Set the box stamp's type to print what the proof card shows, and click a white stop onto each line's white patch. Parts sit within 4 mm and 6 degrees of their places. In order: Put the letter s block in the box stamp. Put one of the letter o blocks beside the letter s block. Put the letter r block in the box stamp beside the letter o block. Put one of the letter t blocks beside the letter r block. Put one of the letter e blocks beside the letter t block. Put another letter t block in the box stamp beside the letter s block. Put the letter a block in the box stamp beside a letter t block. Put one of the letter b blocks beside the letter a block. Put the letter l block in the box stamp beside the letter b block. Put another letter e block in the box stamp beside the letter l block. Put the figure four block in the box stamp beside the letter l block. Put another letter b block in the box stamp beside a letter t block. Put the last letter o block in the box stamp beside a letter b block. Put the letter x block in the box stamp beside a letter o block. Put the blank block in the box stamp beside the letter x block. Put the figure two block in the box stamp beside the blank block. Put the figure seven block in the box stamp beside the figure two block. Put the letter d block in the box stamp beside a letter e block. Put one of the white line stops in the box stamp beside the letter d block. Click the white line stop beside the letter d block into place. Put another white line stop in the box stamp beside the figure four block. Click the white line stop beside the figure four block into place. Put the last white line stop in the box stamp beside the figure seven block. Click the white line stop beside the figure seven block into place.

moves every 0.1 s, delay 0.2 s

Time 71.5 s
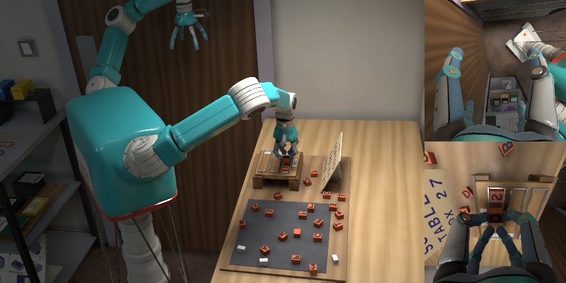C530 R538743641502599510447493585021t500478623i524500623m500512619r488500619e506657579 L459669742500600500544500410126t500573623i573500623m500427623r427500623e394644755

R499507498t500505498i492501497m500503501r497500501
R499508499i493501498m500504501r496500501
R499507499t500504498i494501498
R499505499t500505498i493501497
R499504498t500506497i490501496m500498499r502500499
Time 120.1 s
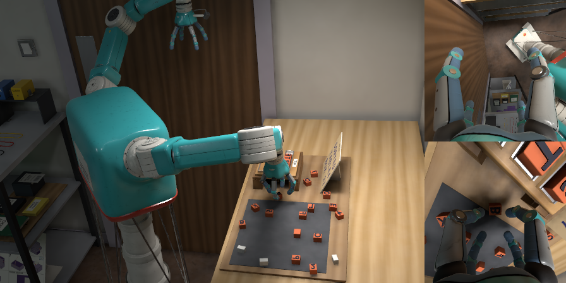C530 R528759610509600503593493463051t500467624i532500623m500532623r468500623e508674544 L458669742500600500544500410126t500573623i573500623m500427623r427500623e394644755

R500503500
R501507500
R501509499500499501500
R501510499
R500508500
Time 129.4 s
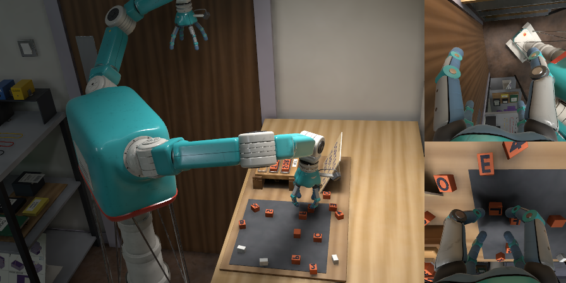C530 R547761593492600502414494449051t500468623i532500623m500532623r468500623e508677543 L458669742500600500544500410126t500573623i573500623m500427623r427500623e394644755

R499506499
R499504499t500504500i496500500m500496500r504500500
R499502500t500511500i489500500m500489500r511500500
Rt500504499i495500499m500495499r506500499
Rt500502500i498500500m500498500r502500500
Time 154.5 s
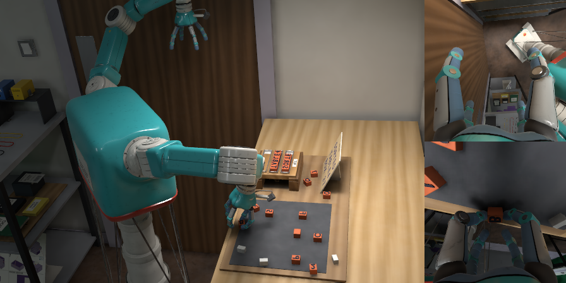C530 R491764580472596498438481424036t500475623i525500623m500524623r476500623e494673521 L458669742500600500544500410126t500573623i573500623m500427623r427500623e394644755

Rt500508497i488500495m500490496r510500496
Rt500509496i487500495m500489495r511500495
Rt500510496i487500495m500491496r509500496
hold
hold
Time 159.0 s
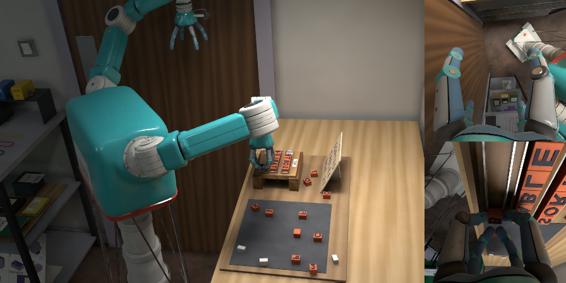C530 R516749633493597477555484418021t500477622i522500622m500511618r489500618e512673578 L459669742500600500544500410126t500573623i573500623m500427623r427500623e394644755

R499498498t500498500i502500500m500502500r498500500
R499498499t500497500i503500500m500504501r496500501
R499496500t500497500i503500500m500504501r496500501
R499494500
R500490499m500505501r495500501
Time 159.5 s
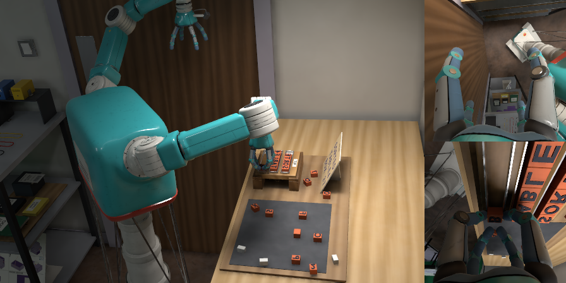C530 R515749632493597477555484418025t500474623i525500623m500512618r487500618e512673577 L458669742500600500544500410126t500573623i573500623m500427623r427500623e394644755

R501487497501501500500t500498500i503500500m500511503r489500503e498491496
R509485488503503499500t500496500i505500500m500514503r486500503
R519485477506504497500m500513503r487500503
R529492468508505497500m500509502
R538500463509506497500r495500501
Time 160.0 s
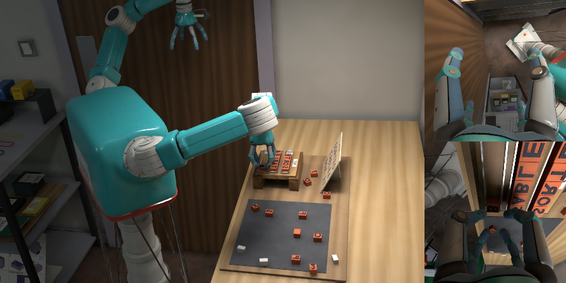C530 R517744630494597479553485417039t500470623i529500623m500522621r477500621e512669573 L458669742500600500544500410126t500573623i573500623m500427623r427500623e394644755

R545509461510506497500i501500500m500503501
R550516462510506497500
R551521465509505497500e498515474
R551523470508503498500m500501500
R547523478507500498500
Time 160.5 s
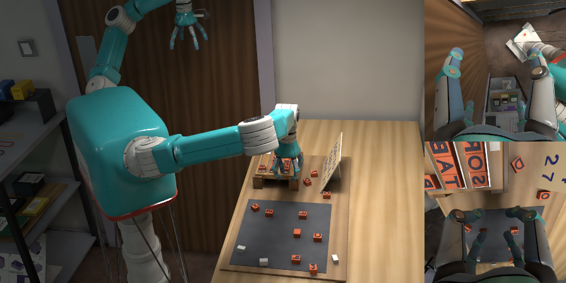C530 R539746611498600496543497410050t500468623i532500623m500531623r469500623e510672550 L458669742500600500544500410126t500573623i573500623m500427623r427500623e394644755

R541521487505497498500
R530516497503494498500
R520510505501492498500
R509504505500495499500
hold
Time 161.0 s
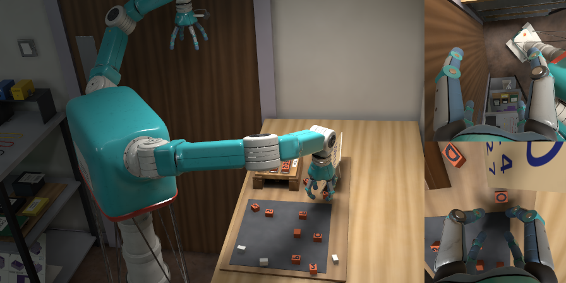C530 R563759600502600508547506412051t500468623i532500623m500532623r468500623e512684550 L459669742500600500544500410126t500573623i573500623m500427623r427500623e394644755

R499498500
hold
hold
hold
hold
R500502501500499500500
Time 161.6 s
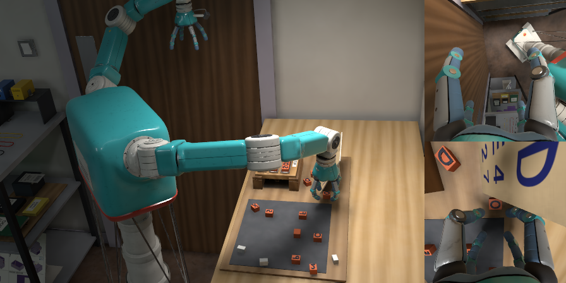C530 R565760601502600507549505413051t500468623i532500623m500532623r468500623e512685551 L459669742500600500544500410126t500573623i573500623m500427623r427500623e394644755

R500506503
R500509504
R501509504
R500508503
R500505502t500503500i496500500m500495500r503500500
R500502501t500511500i489500500m500489500r510500500
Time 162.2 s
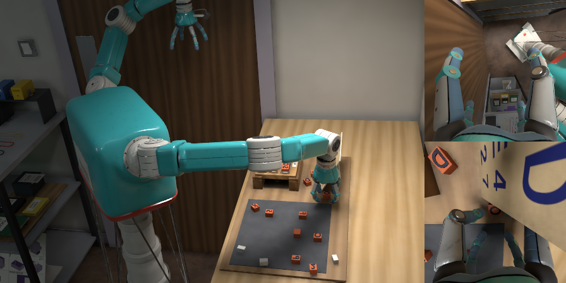C530 R565763603502600507550505413051t500468623i532500623m500532623r468500623e513687553 L459669742500600500544500410126t500573623i573500623m500427623r427500623e394644755

Rt500503499i495500498m500494498r505500499
R499499500t500501500i498500500m500497500r502500500
Rt500500501i498500500m500496500r504500500
Rt500499501i502500501m500497501r503500501
Rt500499500m500496500
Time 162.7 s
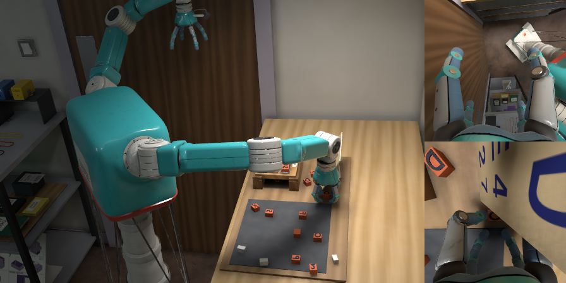C530 R566765604502600507550505413039t500473622i526500622m500525622r474500622e513688554 L459669742500600500544500410126t500573623i573500623m500427623r427500623e394644755

Rt500503499i497500499m500497499r502500499
Rt500504500i496500500m500499500r502500500
Rt500505500i495500500
Rt500501500i499500500m500499500
Rt500503498i494500498m500494498r505500498
Rt500507496i489500495m500489495r510500495
Rt500508496i487500494m500488494r512500494
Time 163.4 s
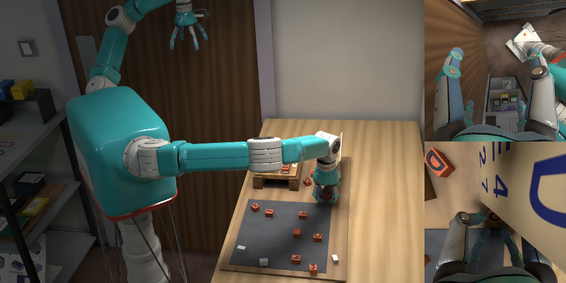C530 R566765604502600507550505413033t500475623i525500623m500521623r478500623e513688554 L458669742500600500544500410126t500573623i573500623m500427623r427500623e394644755

Ri489500495m500491496r508500496
R499497499499500500500t500508498i489500496r505500499
R499494497m500498500r502500500
R499489496
R497485495500502500500
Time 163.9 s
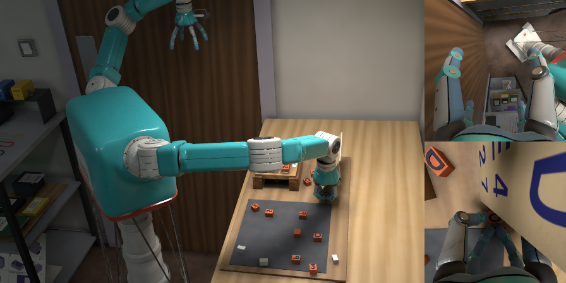C530 R565765603502600507550505413019t500476622i522500622m500509618r490500618e513688554 L459669742500600500544500410126t500573623i573500623m500427623r427500623e394644755

R492482494500513500500
R485480496500526501500
R480478503500538502500e495479492
R476478511500546502500e495477497
R473478518500550502500
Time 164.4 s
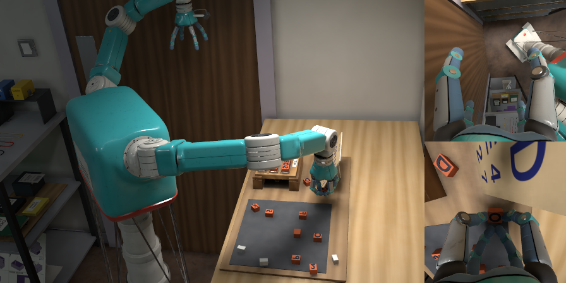C530 R561757602502600506524505403018t500477623i522500622m500508618r490500618e511680549 L459669741500600500544500410126t500573623i573500623m500427623r427500623e394644755

R471478522500552503500
R469479526500552503500
R467481530500552503500
R466483533500553503500e498481522
R466484534500553502500e497479527
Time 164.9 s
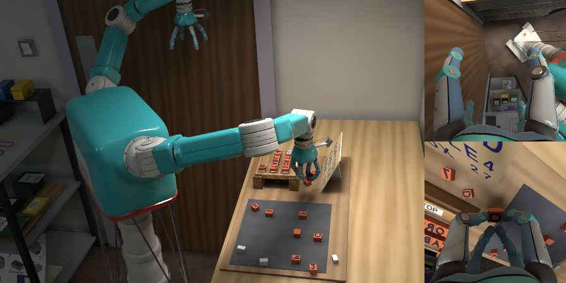C530 R548747612503600504443505418018t500477623i522500622m500508618r490500618e510671551 L459669741500600500544500410126t500573623i573500623m500427623r427500623e394644755

R466487535500553502500
R466490535500554502500
R469493533500555502500
R472496530500555501500
R476501526501551501500
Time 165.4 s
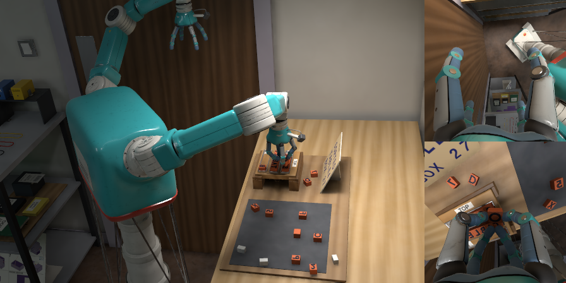C530 R529739634502600502401502513018t500477623i522500622m500508618r490500618e508660569 L459669742500600500544500410126t500573623i573500623m500427623r427500623e394644755

R481505521501546501500e493491525
R487508514501536501500
R494509508502523501500
R498507503502512501500
hold
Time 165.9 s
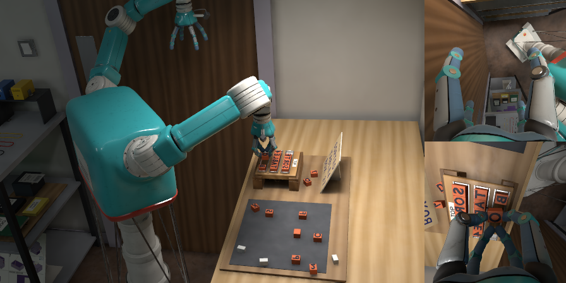C530 R519742646502600502442499581018t500477623i522500622m500508618r490500618e506657581 L458669742500600500544500410126t500573623i573500623m500427623r427500623e394644755

R499499500500501500500
hold
hold
R500499499495500500500
R499501499491500500500
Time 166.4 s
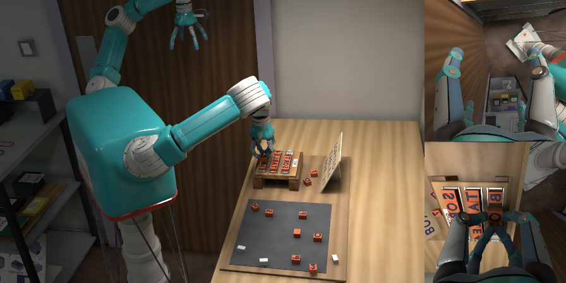C530 R519743647501600503448498585018t500477623i522500622m500508618r490500618e506657581 L458669742500600500544500410126t500573623i573500623m500427623r427500623e394644755

R498503500491499500500
R498505500493499500500i490499496
R499508499496500500500
R500510499
R499509498
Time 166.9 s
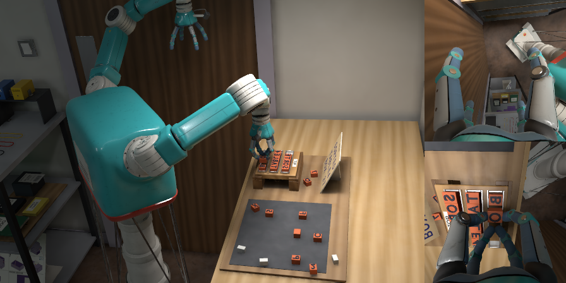C530 R518745646500600491447508584018t500477623i522500622m500508618r490500618e506659588 L458669742500600500544500410126t500573623i573500623m500427623r427500623e394644755

R499507498
R499504498
R499502497
hold
R499499499
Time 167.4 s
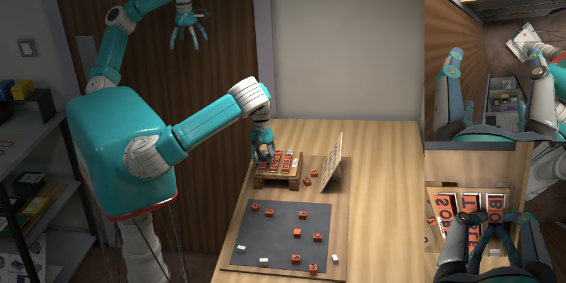C530 R518750646500599490447509585018t500477623i523500622m500508618r490500618e506661589 L458669742500600500544500410126t500573623i573500623m500427623r427500623e394644755

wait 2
Rt500504498i495500498
R499498500t500499500i499500500
Rt500498500i501500500m500502500r498500500
Rt500497500i503500500m500503500r497500500
R499496500t500497500i504500500m500505501r495500501
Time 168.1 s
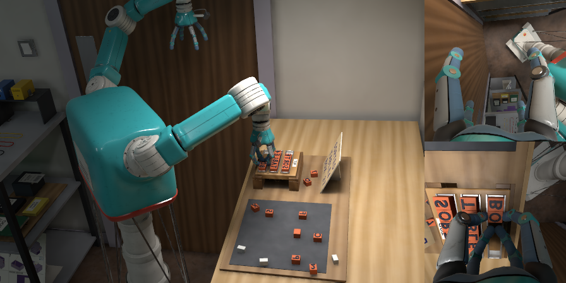C530 R518751645500599490447509585019t500476623i523500622m500508618r490500618e506661589 L459669742500600500544500410126t500573623i573500623m500427623r427500623e394644755

R500494499t500497500i504500500m500505501r495500501
R500490499t500497500
R498487499500498500500i503500500m500511502r490500502
R495484494501487501500t500496500i504500500m500516503r486500503
R492482486502474503500m500515503r486500503
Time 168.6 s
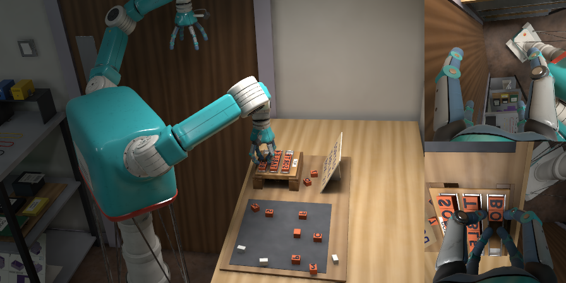C530 R518748645500599490447509584029t500471623i528500623m500514619r485500619e506659588 L459669742500600500544500410126t500573623i573500623m500427623r427500623e394644755

R490484477503462505500m500511502r489500502
R488489470504454505500i502500501m500506502r494500502
R486496464504449505500m500504501r496500501
R486503459504447505500
R487511456503446505500e501508456
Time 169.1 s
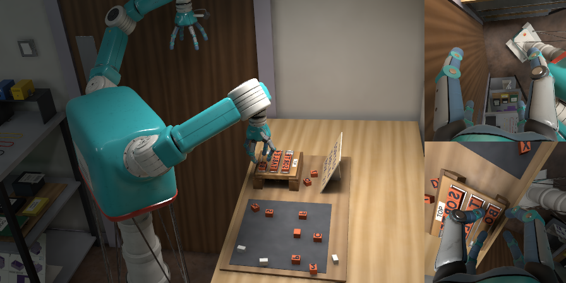C530 R514741636499600494411502545049t500468623i531500623m500530622r470500622e507657574 L458669742500600500544500410126t500573623i573500623m500427623r427500623e394644755

R487516456503446504500
R487520457503446504500
R489522458503446504500
R491522463502451503500
R492520469502458503500e496510478
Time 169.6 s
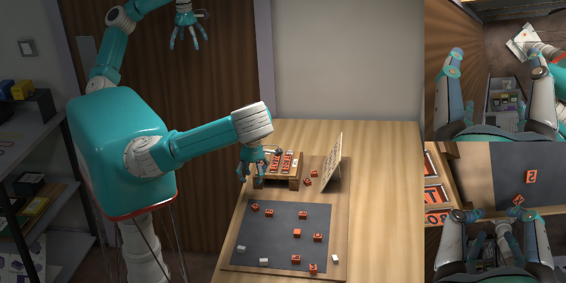C530 R506748614495600498415495448051t500468623i533500624m500532623r468500623e506663550 L458669742500600500544500410126t500573623i573500623m500427623r427500623e394644755

R494515477501468502500
R496510485501479501500
R498504493500490501500
R499500498500497500500
hold
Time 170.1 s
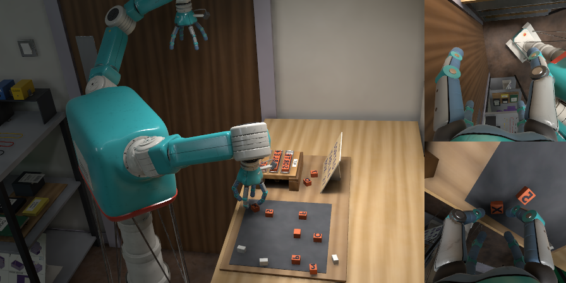C530 R502759598493600496470494405051t500468623i533500624m500532623r468500623e504669538 L458669742500600500544500410126t500573623i573500623m500427623r427500623e394644755

R499499500500500500500
hold
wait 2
R500502500
R501506499
R501509499
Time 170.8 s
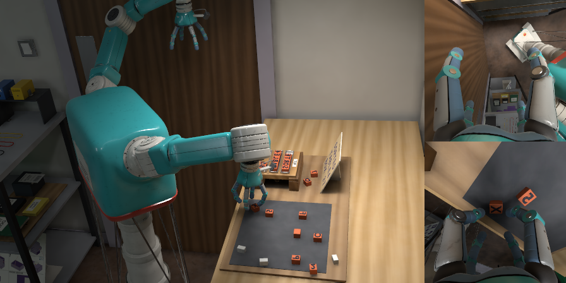C530 R502759598493600496471494404051t500468623i533500624m500532623r468500623e504669538 L458669742500600500544500410126t500573623i573500623m500427623r427500623e394644755

R500509500
R499507500
R500505499t500504500i495500499m500496500r504500500
R500503499t500511500i489500499m500489500r511500500
Rt500503499i494500498m500495499r505500499
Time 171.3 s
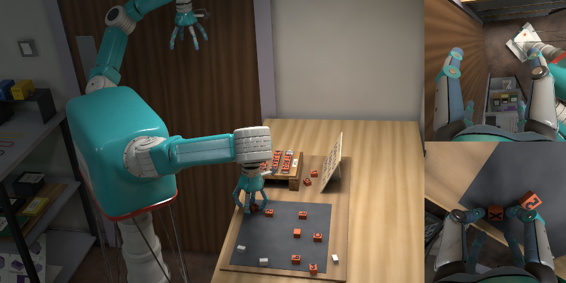C530 R503764598492600496472494404051t500468623i532500624m500532623r468500623e506671539 L458669742500600500544500410126t500573623i573500623m500427623r427500623e394644755

Rt500502500i498500500m500498500r502500500
R499499500t500500501m500496500r505500500
Rt500505499i496500499m500495499r505500499
Rt500508498i490500497m500490497r510500497
Rt500504500i497500501m500498501r502500501
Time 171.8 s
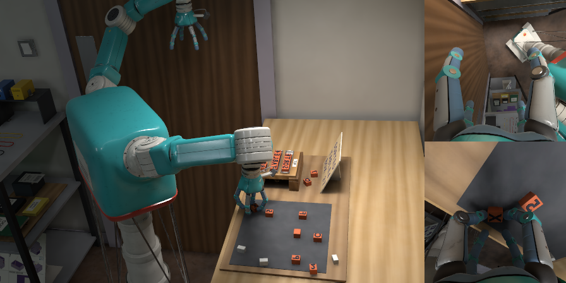C530 R503765598493600496471494404038t500474623i526500623m500525623r475500623e506672539 L458669742500600500544500410126t500573623i573500623m500427623r427500623e394644755

Rt500502500i498500500m500499500r502500500
Rt500505498i493500497m500496498r505500498
Rt500509496i487500494m500490495r510500495
Rt500508496i488500495
Rt500509497i488500496m500493498r507500498
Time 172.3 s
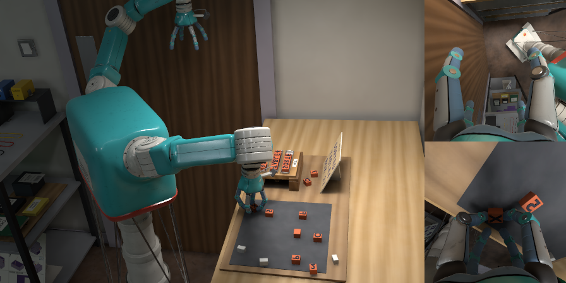C530 R503765598493600496471494404026t500477623i524500622m500516620r484500620e506672539 L458669742500600500544500410126t500573623i573500623m500427623r427500623e394644755

hold
Rr502500500
R500496500
R500493500499500500500t500507497i489500496m500501501r499500501
R499489499t500506497i491500496m500503501r497500501
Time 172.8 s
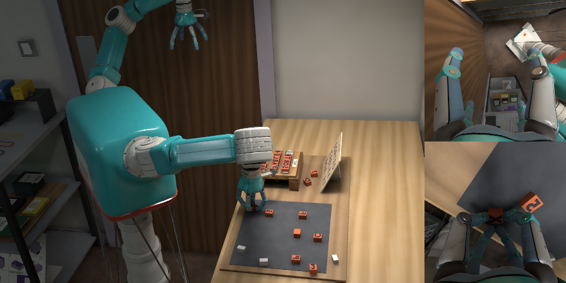C530 R503765598492600496471494404018t500478623i524500623m500510618r491500618e506672539 L458669742500600500544500410126t500573623i573500623m500427623r427500623e394644755

R500485501t500505498i492500497m500504502r496500502
R503479510500495501500i493500498m500505502r495500502
R506473521499489501500i492500497m500502501r498500501
R509469531497483500500t500507497i490500496m500499499r501500499
R511468539496479501500i488500495m500497498r503500498e507486540
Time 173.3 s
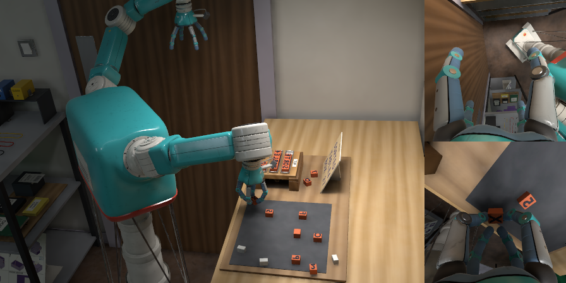C530 R504755602492600494479493402023t500478623i524500623m500514620r487500620e506668542 L458669741500600500544500410126t500573623i573500623m500427623r427500623e394644755

R513469544496477502500t500508497m500497498r503500498e506487547
R514471548496476502500i488501496m500497499r503500499
R514478550495476502500
R513486549495477503500t500508497
R512495545495479504500
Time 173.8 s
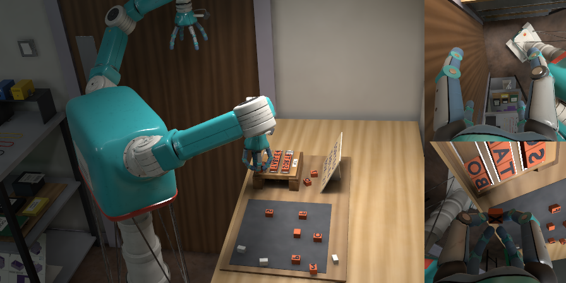C530 R512740626493598483522484404019t500478623i523500622m500511618r490500618e510663568 L458669741500600500544500410126t500573623i573500623m500427623r427500623e394644755

R510501538495482504500i489501496m500501500r499500500
R507507525496487503500t500507497i490501496m500502501r498500501
R503509513497492501500t500506498i491501497m500503501r497500501
R501506505499496500500i491501497
Ri491501497m500502501
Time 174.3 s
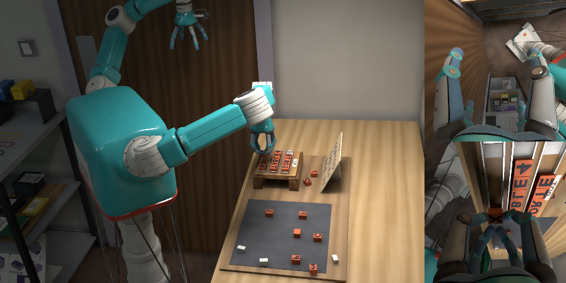C530 R518741643493596473549480415020t500478623i524500623m500511619r490500619e509669588 L459669742500600500544500410126t500573623i573500623m500427623r427500623e394644755

Ri491501496
hold
Rt500507497i490501496m500499500r501500500
hold
Ri489501496m500498499
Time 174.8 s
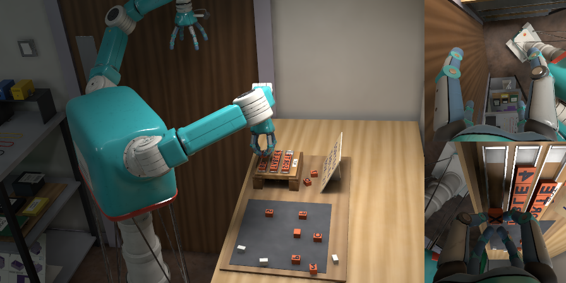C530 R518742644493596472551479417022t500478623i524500622m500513620r488500619e509670590 L459669742500600500544500410126t500573623i573500623m500427623r427500623e394644755

Ri489501496r501500499
Ri490501497
R500502500501500501500i490501497m500501500
R500506501
R500508500501501501500
R499509500i489501496m500499500
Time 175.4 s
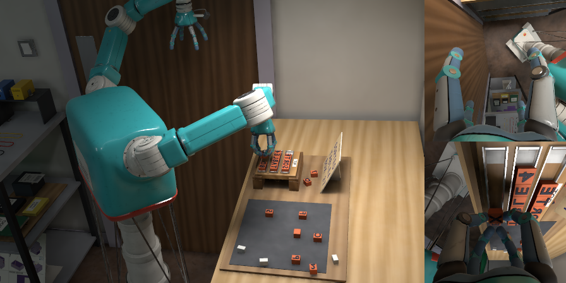C530 R518743644492596473551480416021t500478623i524500623m500512619r489500618e510671590 L459669742500600500544500410126t500573623i573500623m500427623r427500623e394644755

R499508499t500507497i488501495
R499506498501500500500
R499504498i488501495
R499502499i489501496
R499500499i489501496
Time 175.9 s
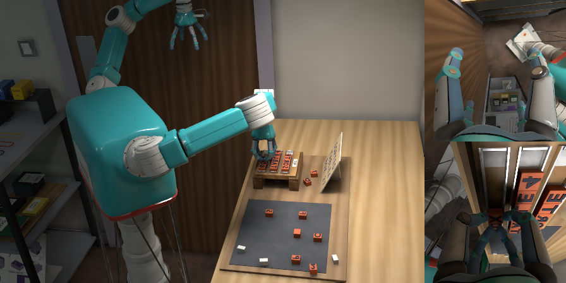C530 R518748644492596474551482416020t500478623i523500622m500511619r489500618e510674590 L459669742500600500544500410126t500573623i573500623m500427623r427500623e394644755

Ri489501496
R499499499i489501496
Ri490501496m500501500
Rt500505498i492501497
R499498499t500502499i497500499m500501500
R499497498t500499500i501500500r499500500
Rt500498500i502500500m500502500r498500500
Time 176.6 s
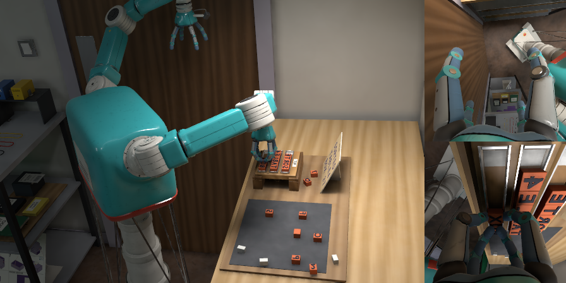C530 R518749644492596474551482416021t500477623i524500622m500512619r489500618e511674590 L459669742500600500544500410126t500573623i573500623m500427623r427500623e394644755

Rt500497500i503500500m500503501r496500501
R499496500t500496500i504500500m500505501r495500501
R499494500t500496500i504500500m500510503r489500503
R499490499t500498500m500511503r488500503
R500486497500501500500t500498500m500512503r488500503
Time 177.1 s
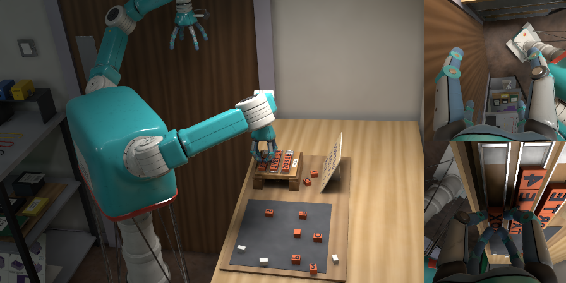C530 R518748643492596474551482416027t500474623i527500623m500514619r486500619e511674589 L459669742500600500544500410126t500573623i573500623m500427623r427500623e394644755

R502481488501508498500t500496500i503500500m500511502r489500502
R505479474503515495500m500508501r492500501e501480469
R509484459504523494500e501479453
R511493447504529494500m500503500r497500501
R512503438504534494500
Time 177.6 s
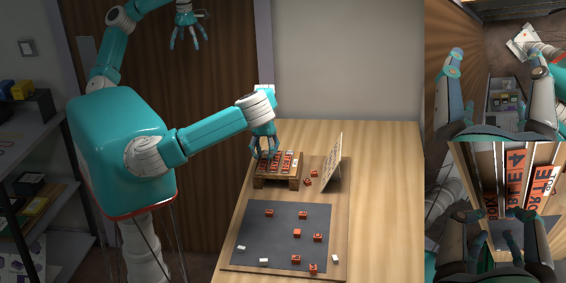C530 R519740638493597477540482410047t500469623i531500623m500529623r471500622e510667582 L459669742500600500544500410126t500573623i573500623m500427623r427500623e394644755

R513510432504537494500
R513515431504539496500
R513518432503539497500e482505438
R513520433503538498500
R512521435503536498500
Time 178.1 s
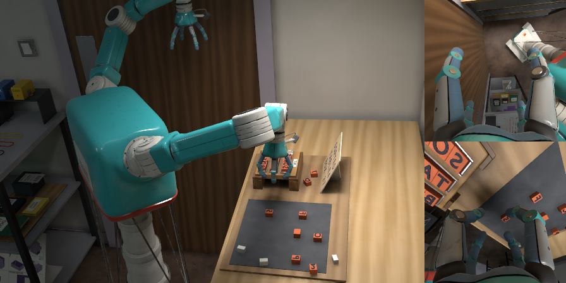C530 R526744601492599491468489406051t500468623i532500623m500532623r468500623e503665539 L458669741500600500544500410126t500573623i573500623m500427623r427500623e394644755

R511521440502532499500
R510520448501527500500
R508516462501519500500
R505511475501512500500
R502505487
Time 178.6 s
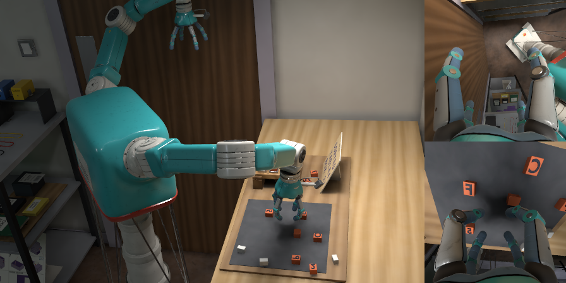C530 R530755571492600500422493438051t500468623i532500623m500532623r468500623e493670521 L458669741500600500544500410126t500573623i573500623m500427623r427500623e394644755

R500500496500502500500
hold
hold
R500499501500499500500
hold
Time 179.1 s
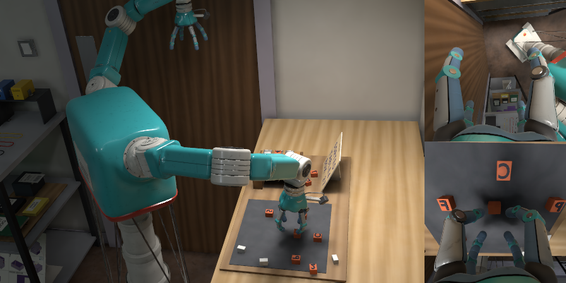C530 R531758564492600502415494447051t500468623i532500623m500532623r468500623e490671517 L458669742500600500544500410126t500573623i573500623m500427623r427500623e394644755

R499499500
hold
hold
R499503500
R499507501
R499509500
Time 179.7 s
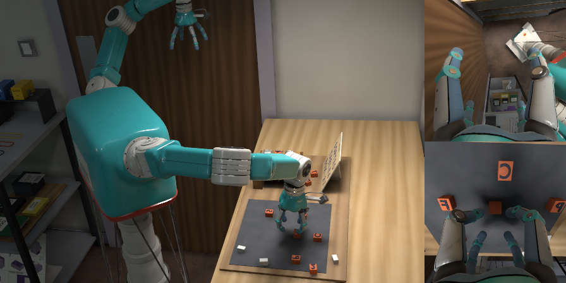C530 R532759564491600502416494447051t500468623i532500623m500532623r468500623e491671517 L458669742500600500544500410126t500573623i573500623m500427623r427500623e394644755

R499509500e504500504
R500507500
R500505500t500504500i496500500m500496500r505500500
R499503499t500511500i489500500m500489500r511500500
R499501499t500504499i495500499m500495499r506500498
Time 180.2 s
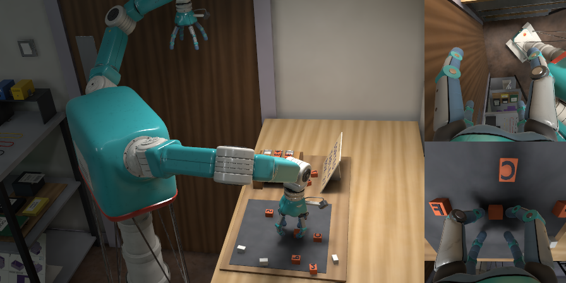C530 R531764564491600502416494447051t500468623i532500623m500532623r468500623e493672519 L458669742500600500544500410126t500573623i573500623m500427623r427500623e394644755

Rt500502500i498500500m500498500r503500500
Rt500501500i498500500m500496500r504500500
Rt500505499i495500499m500495499r505500499
Rt500508498i490500497m500490497r510500497
R500498500t500510496i487500495m500488495r512500494
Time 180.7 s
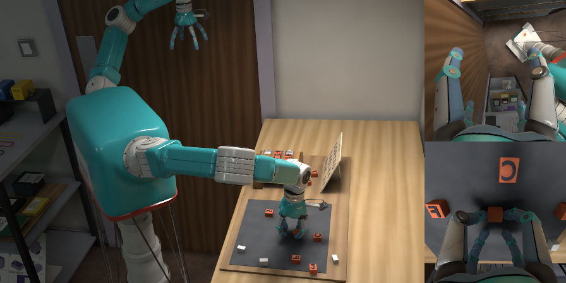C530 R531765564491600502416494447037t500474623i526500623m500525623r476500623e493673519 L458669742500600500544500410126t500573623i573500623m500427623r427500623e394644755

R500495500t500508497r509500496
R500492500t500509497i487500495m500493497r507500497
R500489500t500508497m500497499
R499486502i488500496r502500500
R497483515500506500500
